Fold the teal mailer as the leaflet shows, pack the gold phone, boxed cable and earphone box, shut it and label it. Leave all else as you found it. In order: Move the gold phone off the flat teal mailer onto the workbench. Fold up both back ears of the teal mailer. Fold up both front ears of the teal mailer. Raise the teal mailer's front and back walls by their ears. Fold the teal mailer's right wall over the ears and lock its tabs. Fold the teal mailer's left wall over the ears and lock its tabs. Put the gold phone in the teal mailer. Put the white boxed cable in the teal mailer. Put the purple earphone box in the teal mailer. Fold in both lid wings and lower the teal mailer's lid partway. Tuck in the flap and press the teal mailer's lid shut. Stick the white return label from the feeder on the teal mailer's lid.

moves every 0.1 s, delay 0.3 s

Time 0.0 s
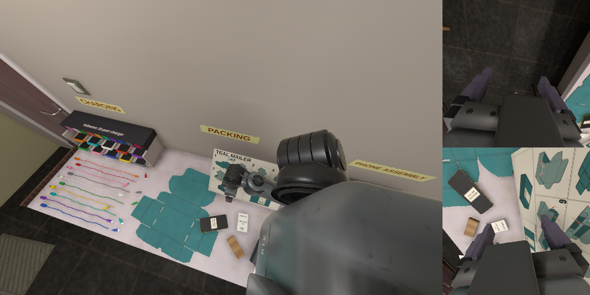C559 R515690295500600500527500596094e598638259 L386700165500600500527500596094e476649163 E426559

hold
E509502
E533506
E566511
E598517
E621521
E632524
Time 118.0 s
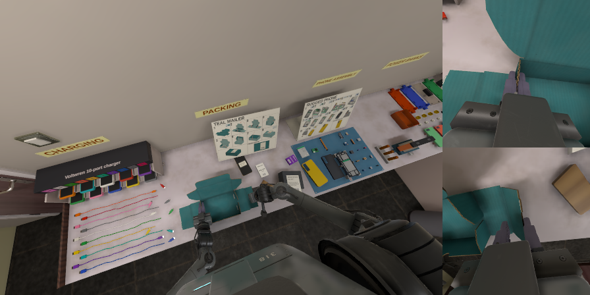C569 R545730262492600498596508527030e617633230 L469739254482558579598499522007e441645165 E480569

R474483492e483511493
R473486492
R478488494
R505485501501500497500
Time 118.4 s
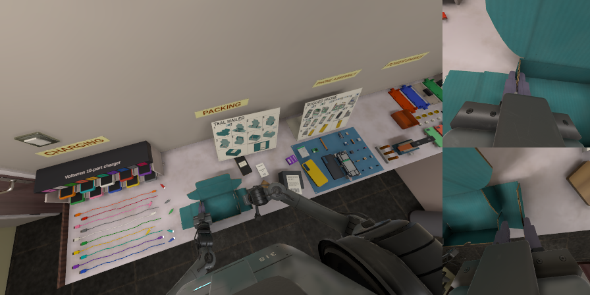C569 R534722259492600498596508527030e612636228 L469738254482558579597499522007e441645165 E480569

R534483509502500493500
R547491513501500494500
R546503513501500496500
R546515512
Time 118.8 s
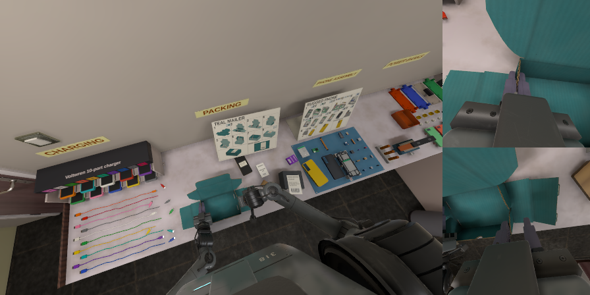C569 R536715259497600499596503527029e608638222 L469738254482559579597499522007e442645165 E480569

R543524512
R537531510
R528535508
R515536504
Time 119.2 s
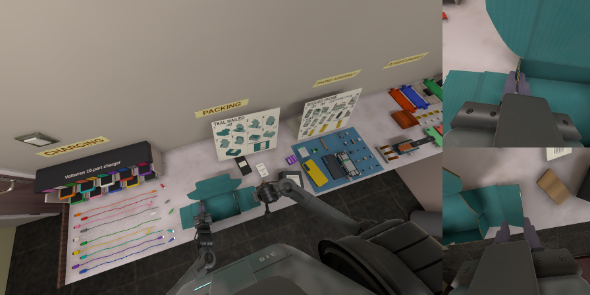C569 R555721265500600500596500527029e621630226 L469738254482559579597499522007e441645165 E480569

R503531500
R490513496
R482493494
R477482493
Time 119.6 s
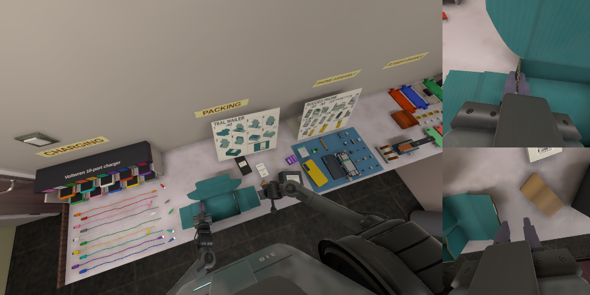C569 R562736267500600500596500527029e622629229 L469738254482559579597499522007e441645165 E480569

R474477492
R471475491e488509493
R468476491e483511491
R464480490e477514490
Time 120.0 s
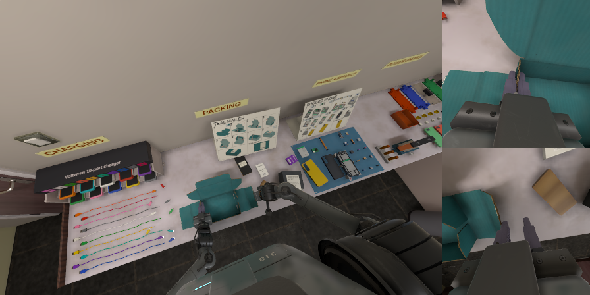C569 R553730264500600500596500527029e619631227 L469738254482558579597499522007e441645165 E480569

R462485489500500500540e475515492
R462492489500500500540e476515498
R464498489500500500540e478512505
R469505491500500500540e483509513
